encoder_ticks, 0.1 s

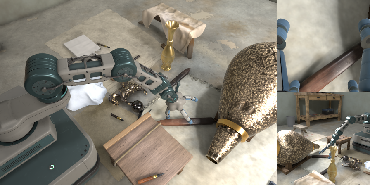R joints 8 17 88 57 -3 6 86, 763 -262 68, 47 -17 -87, -35 -94 0, 160, tips 0 -93 158, 94 0 158, 0 94 158, -93 0 157. Torso joints 21. Camera 143 -580 1008, 43 47 -77, 74 -68 0
2144,2239,3047,2691,2020,2114,3028,160,0,-93,158,94,0,158,0,94,158,-93,0,157,21

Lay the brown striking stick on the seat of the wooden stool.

2145,2246,3018,2714,2025,2145,3029,158,0,-88,158,89,0,158,0,89,158,-88,0,157,21
